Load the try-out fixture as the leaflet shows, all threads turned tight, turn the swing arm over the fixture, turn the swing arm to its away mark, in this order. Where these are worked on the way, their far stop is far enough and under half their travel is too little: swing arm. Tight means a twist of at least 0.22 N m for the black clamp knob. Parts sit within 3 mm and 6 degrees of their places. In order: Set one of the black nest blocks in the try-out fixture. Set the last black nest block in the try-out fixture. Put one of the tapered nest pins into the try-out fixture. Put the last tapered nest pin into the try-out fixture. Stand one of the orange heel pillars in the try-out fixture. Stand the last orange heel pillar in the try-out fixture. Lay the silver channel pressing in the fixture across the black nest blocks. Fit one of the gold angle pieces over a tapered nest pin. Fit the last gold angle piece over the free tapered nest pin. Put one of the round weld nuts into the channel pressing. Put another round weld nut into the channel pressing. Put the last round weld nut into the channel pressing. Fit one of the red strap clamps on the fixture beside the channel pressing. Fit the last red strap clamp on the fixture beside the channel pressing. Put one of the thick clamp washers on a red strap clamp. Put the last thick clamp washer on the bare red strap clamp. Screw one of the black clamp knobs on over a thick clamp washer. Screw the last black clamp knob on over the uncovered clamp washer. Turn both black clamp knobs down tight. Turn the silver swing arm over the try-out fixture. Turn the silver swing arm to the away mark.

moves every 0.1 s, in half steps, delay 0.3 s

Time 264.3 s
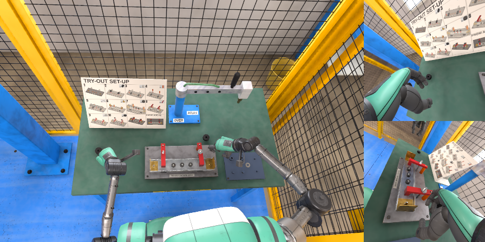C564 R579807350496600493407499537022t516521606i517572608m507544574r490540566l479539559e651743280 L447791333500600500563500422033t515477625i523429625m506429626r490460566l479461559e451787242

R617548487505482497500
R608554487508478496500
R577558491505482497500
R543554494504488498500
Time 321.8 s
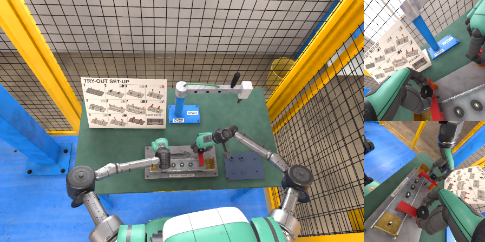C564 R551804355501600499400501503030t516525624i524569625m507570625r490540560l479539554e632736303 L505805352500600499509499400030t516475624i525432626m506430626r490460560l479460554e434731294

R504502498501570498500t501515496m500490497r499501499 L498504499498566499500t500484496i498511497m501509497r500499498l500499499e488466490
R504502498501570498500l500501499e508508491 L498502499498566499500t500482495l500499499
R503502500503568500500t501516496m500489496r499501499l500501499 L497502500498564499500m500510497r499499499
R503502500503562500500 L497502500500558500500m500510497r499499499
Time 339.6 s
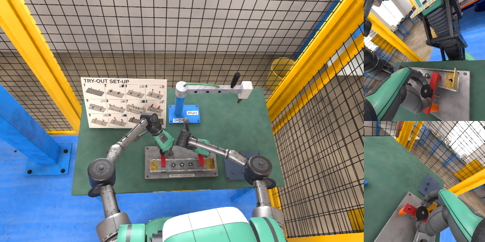C564 R551804356501600500600499508044t515517624i524576625m506576626r490540566l479539559e598743314 L505805352501600499426501567031t514475624i524429625m506429625r490460564l479461558e450735303

L500500500500528500500t506470489m500514495r500500497l500500498
L502500501500538500500t505473491i498514496m500513495l500500498
L500500500500542500500t503478493i499512497m500510497r500499497l500499498
L498500499502544501500t500475492i499515496m500510496l500499498
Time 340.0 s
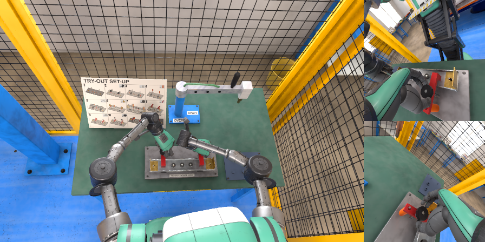C564 R551804356501600500600499508044t515517624i524576625m506576626r490540566l479539559e598743314 L505805352501600499430502571030t514475624i524430625m505430625r490460561l479460555e452735304

L498500499502544501500t498472490i499517496m501511496e538488513
L497500497500534500500t495471489i499518495r499499499l500499499
L496500499t493471489
Lt491471489r499498499l500499499
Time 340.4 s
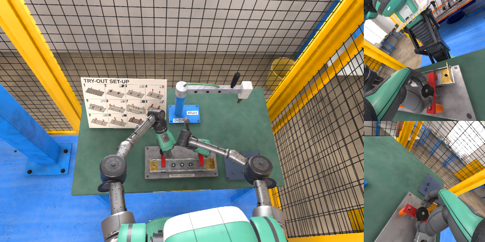C564 R551804356501600500600499508044t515517624i524576625m506576626r490540566l479539559e598744314 L506805353501600499458501591029t522474624i523428625m505433624r491459557l479460552e463735307

Lt490472490
hold
Lt495486496i499510498m501505498
Lt501500500i499500500m500501500r500501500
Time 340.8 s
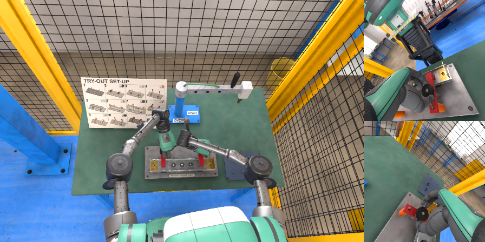C564 R551804356501600500600499508044t515517624i524576625m506576626r490540566l479539559e598744314 L506805353502600499467502594028t524473624i524428625m505433624r490458556l478458551e465735308

Lt500501500i500499500m500499500
Lt500501500i500499500m500498500
Lt499502500i500498500m500498500
Lt499502500i500497500m500498500
Lt496506500i500496500m501494500r500502502l500501501
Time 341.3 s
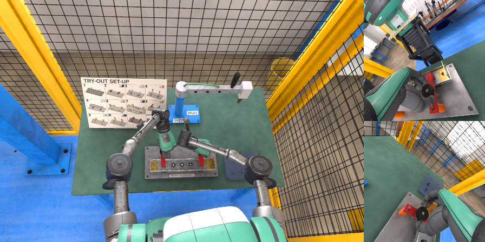C564 R551804356501600500600499508044t515517624i524576625m506576626r490540566l479539559e598744314 L506805352502600499467502595032t525475624i524426626m505432625r490458556l478458551e465735308

Lt494505500i500498500m502493500r500501506l501502505
Lt494504500i500501500m502494500r500501505l500501504
Lt495502500m501498500l501501506
Lm500501500r500499504
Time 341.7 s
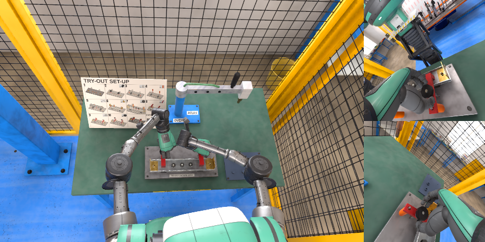C564 R551804356501600500600499508044t515517624i524576625m506576626r490540566l479539559e598744314 L505805352501600499468501595041t521480624i524423626m505425625r490460558l478460552e464734308

Lt498501500r500500504l501501504
Lr500499503l500500502
Lr500500502
hold
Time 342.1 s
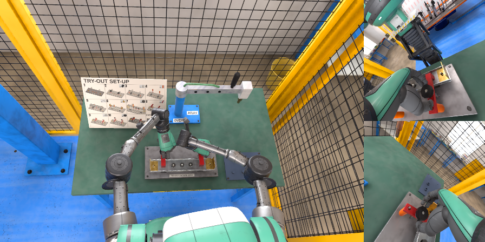C564 R551804356501600500600499508044t515517624i524576625m506576626r490540566l479539559e598744314 L505805352501600499468501595043t516482624i524424626m506423625r490460563l479461558e464734308

R500486500t500499500i500502500m500501500e503478505 L498486499
R500458503500498500500e507450513 L498460499500494500500
R506432518500484500500e515422517 L491450498500478500500
R518418538500462497500e524402515 L478462495498456499500
R529410557501446493500e528384507 L465472492497440497500
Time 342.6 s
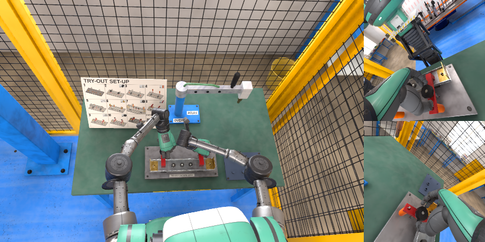C564 R551803356501600500600499508044t515517624i524576625m506576626r490540566l479539559e598742314 L505804352501600499468501595043t516482624i524424626m506424625r490460566l478461559e464734308

R537410566500440490500e538394495 L456482490498434496500
R543410571501438493500e553418486 L450486488500434497500
R547416572502436494500e563438476 L446492484500434497500
R549416573504436495500e570460472 L440496482501436498500
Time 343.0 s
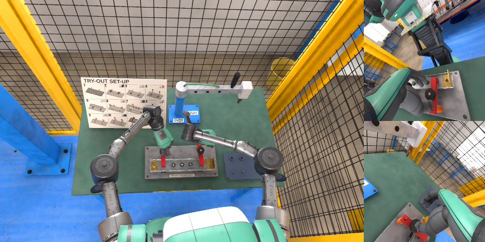C564 R556783365505600501593495538046t514517624i524577625m506577626r490540566l479539559e605717316 L500794351502600499437502577043t516482624i524424626m506424625r490460566l479461559e445729302

R547414575505436497500 L436498481501436498500
R545414575507436498500 L430502479500436497500
R539410576508436499500 L428502478500436497500
R540410574507436501500 L426502476500436497500
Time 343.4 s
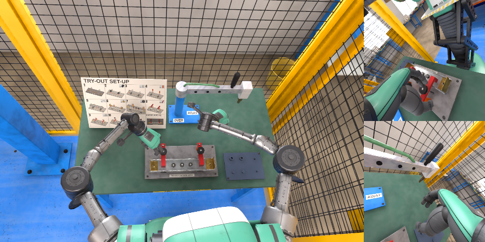C564 R566764382508600505564491576046t514517624i524577625m506577626r490540566l479539559e618707311 L487792348503600501407502538043t516482624i524424626m506424625r490460566l479461559e426728286

R540412574507436501500 L428500475500434497500
R540422571507442501500 L432500476498434499500
R537438566507450501500 L435502475499436502500
R534452563506456502500 L438502475499436502500
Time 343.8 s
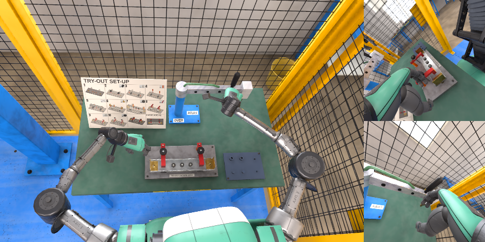C564 R573747396505599511527488596046t514517624i524577625m506577626r490540566l479539559e626704307 L473792344503600502400503496043t516482624i524424626m506424625r490460566l479461559e415727271

R535460565503458503500 L442500476497436500500
R531478556503464503500 L445500476496436499500
R520502545503474503500 L446500477494436501500
R511514527502486501500 L463500483497450500500
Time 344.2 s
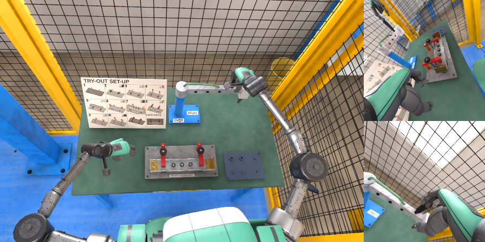C564 R580732411500599515488485598046t514517624i524577625m506577626r490540566l479539559e626705307 L459792338502600502415502448043t516482624i524424626m506424625r490460566l479461559e408724251

R506512512 L484500492
R502506504502498501500 L497502497499494502500
L500502500
hold
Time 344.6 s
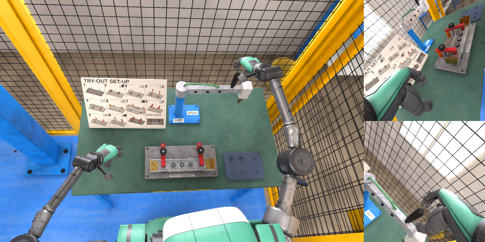C564 R585729421495599516468483593046t514517624i524577625m506577626r490540566l479539559e617707312 L448791334501600500445500416043t516482624i524424626m506424625r490460566l479461559e407722238

L500502500500502500500
hold
hold
R499524504
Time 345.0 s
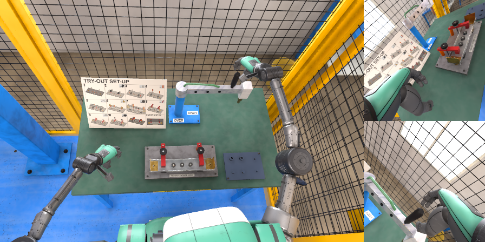C564 R585729421494598517467482593046t514517624i524577625m506577626r490540566l479539559e616707312 L448791333500600499448500415043t516482624i524424626m506424625r490460566l479461559e407722237

R500548510
R498558512e494514508
R497552510
R498530506501500498500
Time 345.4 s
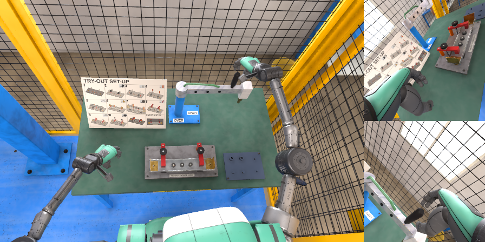C564 R585731422494598517467482593046t514517624i524577625m506577626r490540566l479539559e616708312 L448791333500600500447500415043t516482624i524424626m506424625r490460566l479461559e407722237

hold
R500500497
R500502497t501503500i500497500m500497500
Rt501509500i500491500m500491500
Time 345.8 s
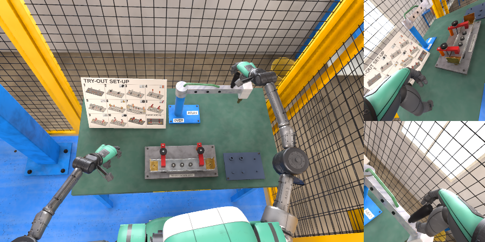C564 R584741424495598517467483593046t514517624i524577625m506577626r490540566l479539559e615712313 L448791334500600499447500415043t516482624i524424626m506424625r490460566l479461559e407722237

Rt500512500i500488500m500488500
Rt500512500i500488500m500488500
Rt500503499i499498499m500498499
Rt501511496i499495498m500494497r500500498l500500499
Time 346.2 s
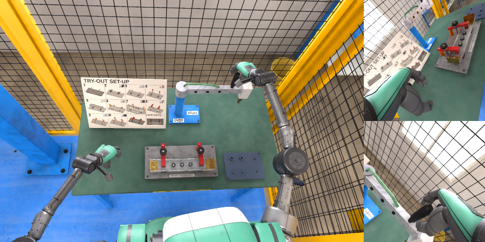C564 R584741424495598517467482593039t515520625i524574625m506574626r490540566l479539559e616712313 L448791333500600499447500415043t516482624i524424626m506424625r490460566l479461559e407722237

Rt502522491i498489496m500489494r500500497l500500497
Rt503529489i498485496m499485494
Rt503527490r500500497l501501497
Rt503527489i498485495m499485494r500500497
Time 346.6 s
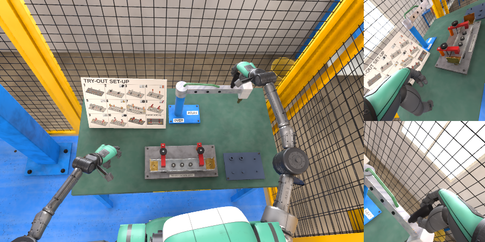C564 R584741424495598517467483593023t515529624i524566625m506566625r490540566l479539559e616712313 L448791333500600499447500415043t516482624i524424626m506424625r490460566l479461559e407722237

Rl501501498
Rr500500497l500500498
Rl500500498
hold
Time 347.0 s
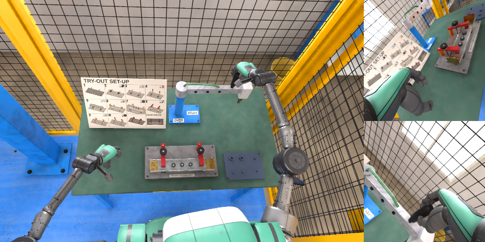C564 R584741424495598517467483593019t515531623i524564625m505565625r490540561l479540555e616712313 L448791333500600499447500415043t516482624i524424626m506424625r490460566l479461559e407722237

Rt503527489r500501498l500501498
hold
R501498498
Rr500501498l500501499
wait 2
R500494472500510500500r500502499
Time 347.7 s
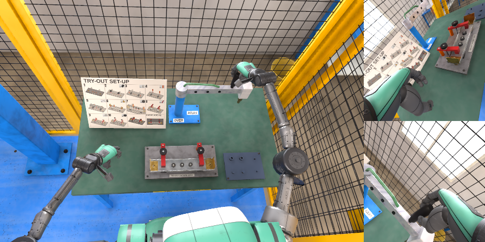C564 R584741424495598517467483593019t515531623i524564625m505565625r490541557l478542552e616712313 L448791333500600499447500415043t516482624i524424626m506424625r490460566l479461559e407722237

R497494443500520500500
R493494422502524501500
R486494406502528501500
R475494397499532502500e554472456
R467494398499534502500
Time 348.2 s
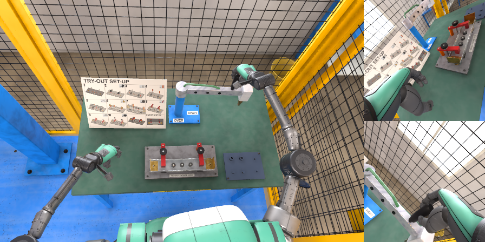C564 R584742419497599517474483595019t514532623i524564625m505565625r490543556l478542551e624710309 L447791334501600499447500415043t516482624i524424626m506424625r490460566l479461559e407722237

R457496403499534502500
R451498408497534500500t501526490i497485495
R443498412497534500500
R433498417498534499500e468470518
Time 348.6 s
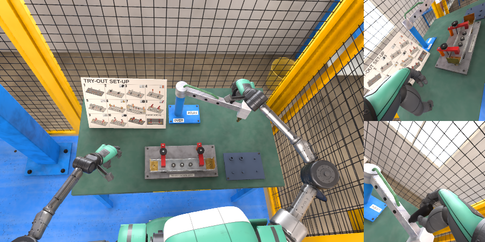C564 R580742396501598518501482598018t516531623i524565625m505565625r490543556l478542551e638705299 L448791334500600499447500415043t516482624i524424626m506424625r490460566l479461559e407722237

R425498421498534499500t499525490
R419498429498534499500
R414498435497532500500
R407498443497532500500t497524491
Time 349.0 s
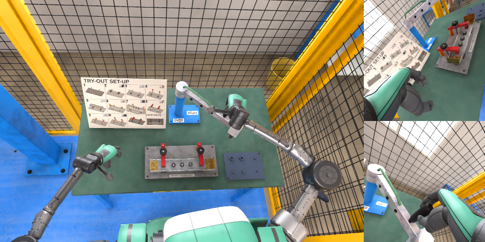C564 R569742378506598517527482595018t517532623i523565625m505564625r490543556l478542551e632701302 L448791334500600499447500415043t516482624i524424626m506424625r490460566l479461559e407722237

R402500449498532499500e392474538
R398500458498532499500e377456524
R397500468497532500500t495524490m502488494e370450510
R410500478497526500500t494523491i499485495e382464502
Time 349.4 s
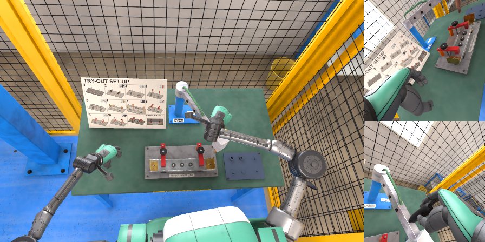C564 R555742366510598516548482586018t518531624i523565625m504564625r490543556l478542551e620698308 L448791334500600499447500415043t516482624i524424626m506424625r490460566l479461559e407722238

R423500487498520499500t492523491m501488495e403472493
R440500495500516500500t491524490m501489495e418476487
R454500499500512500500e435480485
R474500500t491524490e464488491
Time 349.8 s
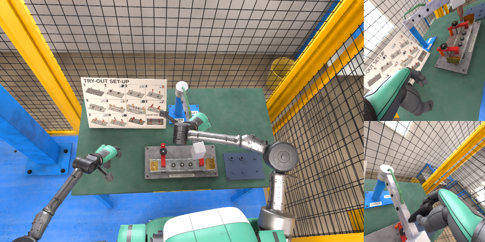C564 R534742358514598513569481570018t520531624i524565625m505563625r490543556l478542551e589689311 L448791333500600500447500415043t516482624i524424626m506424625r490460566l479461559e407722237

hold
R492500504499498502500
hold
hold
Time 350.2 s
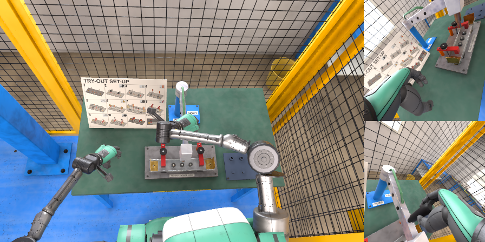C564 R528742357516598512574480564018t517531624i525566625m506563625r490543556l478542551e581687309 L448791333500600500447500415043t516482624i524424626m506424625r490460566l479461559e407722237

R535498511498482499500
R576498518500468500500
R605498526500464500500i497488496m500493497e628480483
R608498532498462499500e624488475
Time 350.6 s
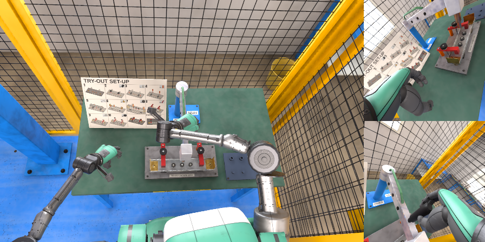C564 R528742357515598512574481565019t516530624i525565625m506562625r490543556l478542551e585686309 L448791333500600500447500415043t516482624i524424626m506424625r490460566l479461559e407722237

R604500541498462499500i498491497e618502469
R593500547498464499500e609512468
R585500554498464499500e597520466
R580500557500464500500t500526491m500490496e585524466
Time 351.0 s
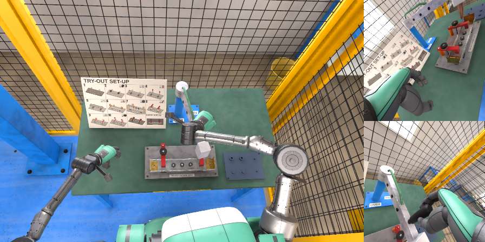C564 R546742362512598515557481580020t513528624i523563625m506563625r490543556l478542551e605684307 L447791333501600500447500415043t516482624i524424626m506424625r490460566l479461559e407722237

R577500567500464500500e569526469
R573500575500464500500
R567500583500464500500t502526491
R559500586502466501500
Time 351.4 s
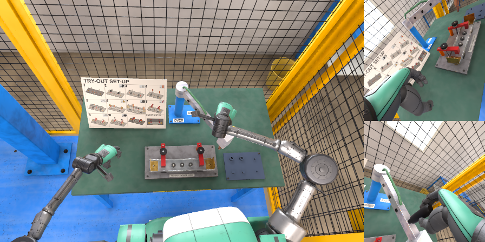C564 R564742373507599516534483593019t511529623i523562625m506564625r490543556l478542551e627688300 L447791333501600500447500415043t516482624i524424626m506424625r490460566l479461559e407722237

R549500592503466500500
R542500594503464500500t505525491m499489495
R534500597502464501500e471524533
R526500598502466501500e452524543
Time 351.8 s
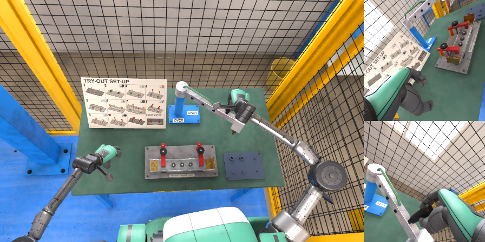C564 R579742392502599516505484599019t510529623i524562625m507564625r490543556l478542551e635697298 L448791333500600499447500415043t516482624i524424626m506424625r490460566l479461559e407722237

R518500589502472501500t507525491
R509500574502478501500
R506500559503482500500t509525491
R503500544503486500500t507519495i498493498m499491497
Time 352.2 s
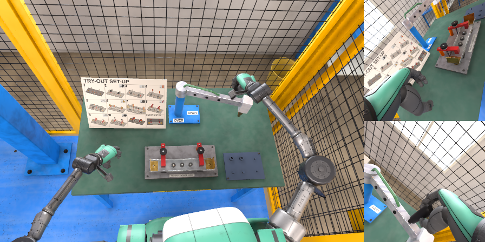C564 R584742410498599516481484597019t509529623i524562624m507564625r490543556l478542551e629701304 L448791333500600500447500415043t516482624i524424626m506424625r490460566l479461559e407722237

R501500524502492501500t502506499i499497499m500497499
R502500507t500499500i499500500m500500499
Rt499499500i500501500m500502500
R500502503t499499499i500501499m500503500
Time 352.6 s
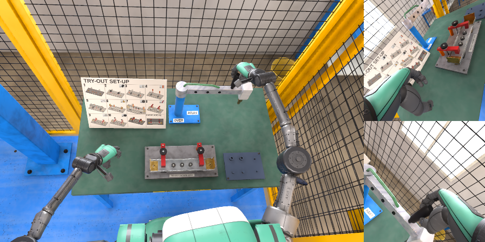C564 R584741424495599516466483593019t509530623i524562625m506565625r490543556l478542551e615708313 L447791334500600499447500415043t516482624i524424626m506424625r490460566l479461559e407722237

Rt499498499i500501499m500503500
Rt501495500i500505500m500506500r500499501l500499501
Rt504489501i500511501m500510501r500499502l500500503
Rt505491501r500498506l500499504
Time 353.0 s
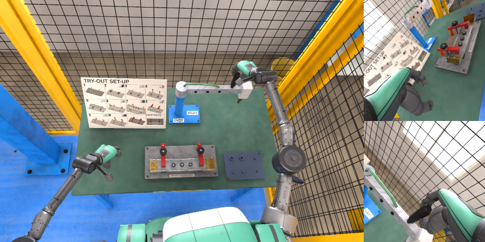C564 R585740425495599516466483592023t509527624i524565625m506565625r490543556l478542551e613708314 L448791333500600499447500415043t516482624i524424626m506424625r490460566l479461559e407722237

Rt504495500m500505500r500499504l501498506
Rt502499500r500498506
Rt502500500r500499505l500499502
Rl500500502
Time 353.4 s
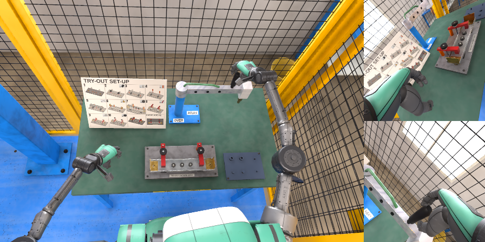C564 R584741425495599516466483592042t512518624i524574625m506575626r490542558l478542554e613709314 L448791333500600499447500415043t516482624i524424626m506424625r490460566l479461559e407722237

hold
Rr500500501
Rl501499501
hold
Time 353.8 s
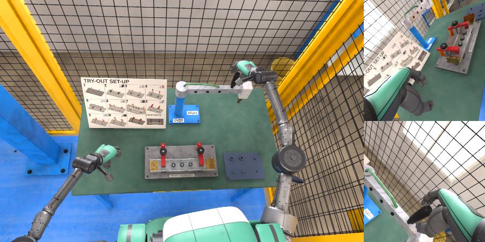C564 R584741425495599516466483592044t515517624i524576625m506576625r490540565l478540558e613709314 L448791333500600499447500415043t516482624i524424626m506424625r490460566l479461559e407722237

hold
hold
hold
R500504500
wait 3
R501470493i500502500m500501500
R503442487
R508440478
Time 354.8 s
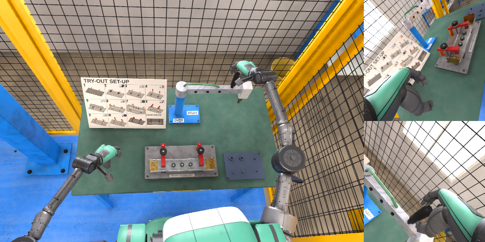C564 R584741425494599516466483592044t515517624i524576625m506576625r490540566l479539560e612709314 L448791333500600499447500415043t516482624i524424626m506424625r490460566l479461559e407722237

R512458466
R521486445498498499500e574474460
R528514425496496499500
R534540411494498501500
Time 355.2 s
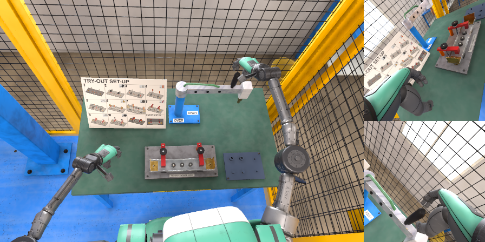C564 R585730422495599516466483592046t515517624i524577625m506577625r490540566l479539560e618703311 L447791333501600499447500415043t516482624i524424626m506424625r490460566l479461559e407722237

R533558406494500501500
R530570403492500501500
R527580403492500501500e570522430
R526588405492500501500
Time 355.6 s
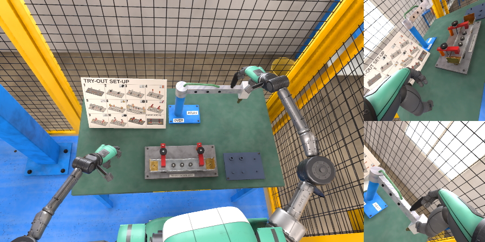C564 R592735405495599514465485592046t515517624i524577625m506577625r490540566l479539560e639703297 L448791333501600499447500415043t516482624i524424626m506424625r490460566l479461559e407722237

R525590407492500501500
R525592409492500501500 L500502500
R525590409493500499500
R525590409491500498500
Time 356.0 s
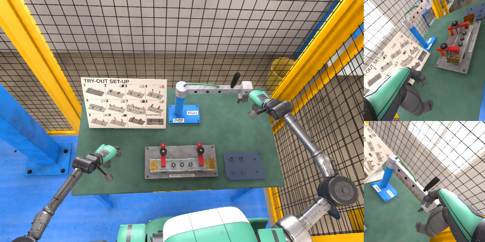C564 R597750387495599510465489593046t515517624i524577625m506577625r490540566l479539560e650708285 L448791333501600499447500415043t516482624i524424626m506424625r490460566l479461559e407721237

R525588409493498497500
R528588409493500497500
R529584410493500497500
R528572422494500495500
